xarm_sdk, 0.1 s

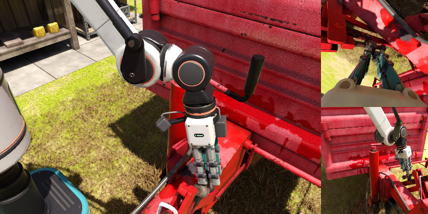R 305 -706 866, -4 -31 -95, 91 39 -16, 22. Camera -28 -840 1329, 59 51 -63, 66 -75 2
arm.set_servo_cartesian([305.5, -706.4, 865.6, -170.3, 15.4, 115.9])
arm.set_gripper_position(156)

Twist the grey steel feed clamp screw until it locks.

arm.set_servo_cartesian([304.9, -704.7, 865.8, -170.2, 20.9, 108.5])
arm.set_gripper_position(0)
